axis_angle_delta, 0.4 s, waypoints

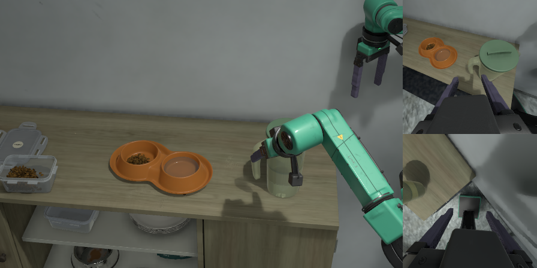R 390 23 1253, 0 0 -100, 0 -100 0, 80. L 359 402 1240, 61 -22 -76, -33 -95 1, 55. Camera -422 1173 2188, 62 -46 -63, -61 -79 -2

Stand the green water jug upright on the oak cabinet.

done
